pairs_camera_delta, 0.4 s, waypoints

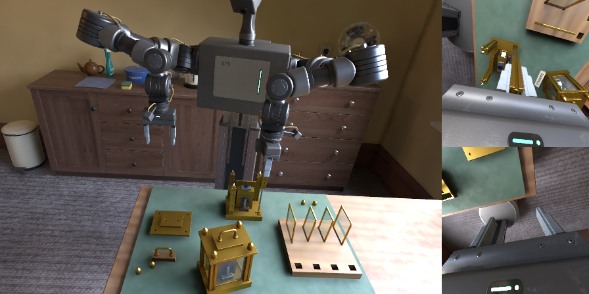R -220 -23 1065, -7 86 50, -100 -6 -4, 80. L 148 79 969, -6 87 50, 1 50 -87, 18. Base. Camera 765, 7 -86 -50

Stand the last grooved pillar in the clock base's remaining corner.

R: position x=+0 y=+0 z=+0 | L: position x=-5 y=+63 z=+37 grip=-18 | base forward=+0 left=+0 turn_left=+0.0
